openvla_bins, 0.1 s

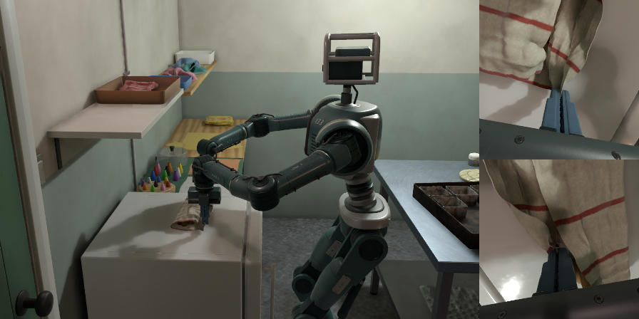R -123 154 1838, 0 95 31, -99 -5 15, 2. L -120 215 1653, 0 95 32, 100 1 -4, 2. Base. Camera 773, 0 -95 -32

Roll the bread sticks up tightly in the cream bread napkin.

127 125 128 128 135 131 3 125 125 127 128 128 128 0 128 128 128
